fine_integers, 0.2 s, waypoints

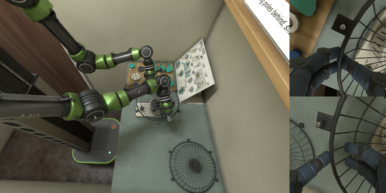R 627 -24 155, 10 -24 -97, -35 90 -25, 16, tips 0 -16 145, 12 17 146, -12 17 146. L 532 222 153, 1 1 -100, 36 -93 -1, 0, tips 0 7 145, 12 -2 146, -12 -1 146. Base. Camera 509 -303 877, -1 51 -86, 100 3 0
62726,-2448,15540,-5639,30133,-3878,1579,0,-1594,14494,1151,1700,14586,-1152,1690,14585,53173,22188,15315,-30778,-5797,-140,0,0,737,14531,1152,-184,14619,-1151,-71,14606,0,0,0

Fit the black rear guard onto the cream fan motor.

62639,-2579,15147,-5604,30122,-3979,87,0,-1000,14296,1152,1259,14474,-1152,1255,14473,53105,22183,15022,-30786,-5789,-143,0,0,137,14331,1151,116,14519,-1152,229,14506,10,15,-1
